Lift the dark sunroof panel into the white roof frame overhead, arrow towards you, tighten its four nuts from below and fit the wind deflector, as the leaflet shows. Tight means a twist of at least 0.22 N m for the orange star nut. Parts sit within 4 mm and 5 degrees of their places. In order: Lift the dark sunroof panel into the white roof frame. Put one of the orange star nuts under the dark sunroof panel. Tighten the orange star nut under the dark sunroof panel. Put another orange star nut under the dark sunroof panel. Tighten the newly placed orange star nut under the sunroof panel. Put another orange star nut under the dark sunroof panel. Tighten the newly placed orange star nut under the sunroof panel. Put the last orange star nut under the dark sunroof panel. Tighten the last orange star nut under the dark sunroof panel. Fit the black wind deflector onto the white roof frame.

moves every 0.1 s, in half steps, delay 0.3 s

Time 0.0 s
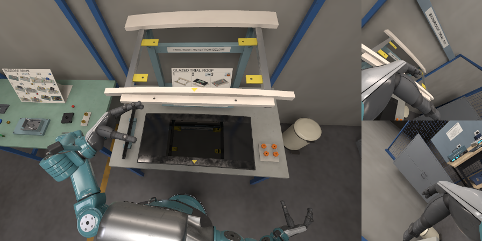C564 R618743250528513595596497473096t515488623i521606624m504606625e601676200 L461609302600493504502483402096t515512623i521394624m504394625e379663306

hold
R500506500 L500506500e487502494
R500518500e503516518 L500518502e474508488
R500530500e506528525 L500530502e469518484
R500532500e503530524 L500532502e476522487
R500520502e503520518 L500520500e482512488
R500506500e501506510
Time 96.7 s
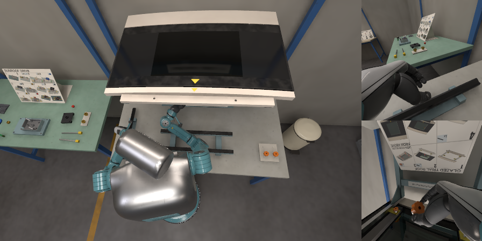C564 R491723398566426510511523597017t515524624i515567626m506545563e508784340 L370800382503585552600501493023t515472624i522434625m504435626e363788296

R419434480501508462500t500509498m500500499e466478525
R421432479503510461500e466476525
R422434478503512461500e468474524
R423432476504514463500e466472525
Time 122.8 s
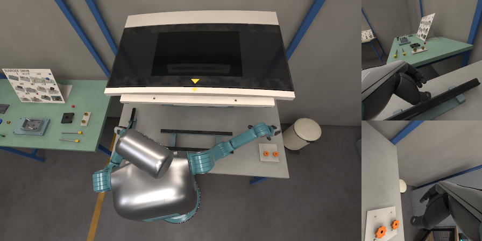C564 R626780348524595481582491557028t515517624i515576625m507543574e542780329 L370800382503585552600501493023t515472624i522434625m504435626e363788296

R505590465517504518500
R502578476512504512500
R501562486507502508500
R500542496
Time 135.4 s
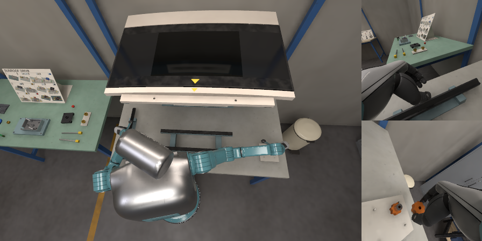C564 R642802340514598490588492547017t515524624i515568625m507545562e548779326 L371800382503585552600501493023t515472624i522434625m504435626e363788296

R455430566472488477500
R449434567471488478500
R444438570471488478500
R439444570473486479500
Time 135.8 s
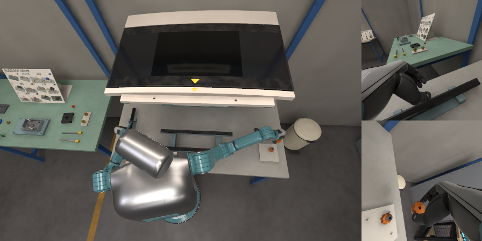C564 R635785352533590473583487554017t515524624i515568625m507545562e542780330 L371800382503585552600501493023t515472624i522434625m504435626e363788296

R437448570473486479500
R433450567472486477500
R428454568472486477500
R423456566472484477500
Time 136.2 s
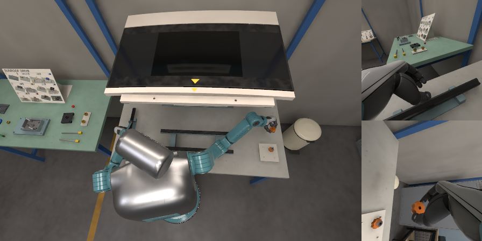C564 R623772366550577459575486565017t515524624i515568625m507545562e538780334 L371800382503585552600501493023t515472624i522434625m504435626e363788296

R419458564474484476500
R418460562476484475500
R414462560476486475500
R413464558476486475500
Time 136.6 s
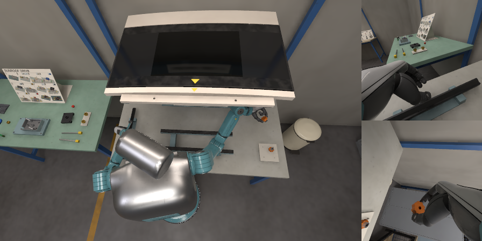C564 R608762380567557452565488575017t515524624i515568625m507545562e533780337 L371800382503585552600501493023t515472624i522434625m504435626e363788296

R410464555478486474500
R408464552477486472500t499510498
R406466549478486471500
R406468546480486470500
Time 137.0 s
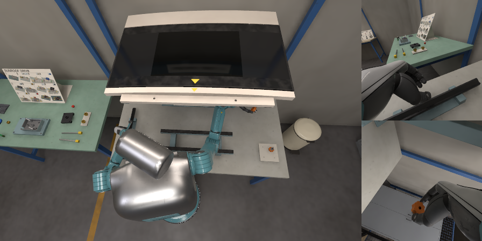C564 R590753393580535452554491583017t515524624i515568625m507545562e528780341 L371800382503585552600501493023t515472624i522434625m504435626e363788296

R405466544481486472500
R403466541480488470500
R404466538482488469500
R405466535483488468500t502510498
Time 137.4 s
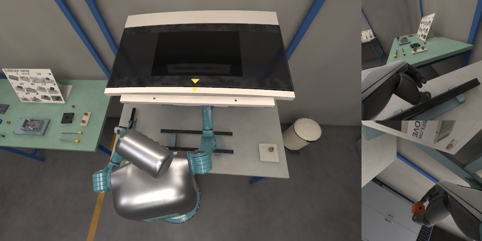C564 R570745403590510457544494590017t514525624i515568625m507545562e522779344 L371800382503585552600501493023t515472624i522434625m504435626e363788296

R404464533483488468500
R403464532485490467500
R402464530485490467500e490482522
R402464527487490466500e494478525
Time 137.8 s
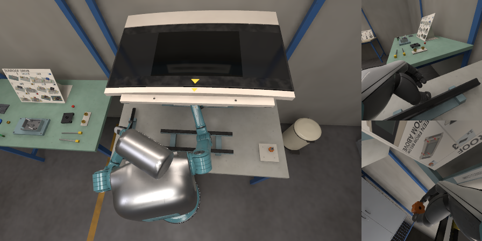C564 R550736411592484465534497594017t514525624i515568625m507545562e516778347 L371800382503585552600501493023t515472624i522434625m504435626e363788296

R406462525487492466500e488478523
R403460525489494465500e488474528
R403460525488494463500e486472527
R407460523488496463500
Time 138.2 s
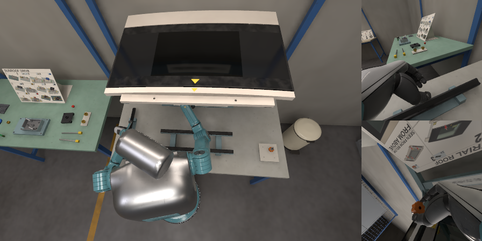C564 R529728418587458475527499596017t514524624i515568625m507545562e513774352 L371800382503585552600501493023t515472624i522434625m504435626e363788296

R407456523489496462500
R407456523489498462500
R408456522490500464500
R408454522490500464500
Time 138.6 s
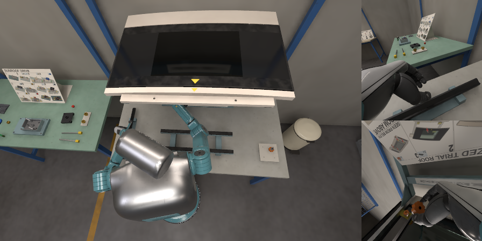C564 R509718423574435482524500597017t514524624i515568625m507545562e508768357 L371800382503585552600501493023t515472624i522434625m504435626e363788296

R411452522489500462500
R414452523489502462500
R416450524491506461500
R417450525491506461500
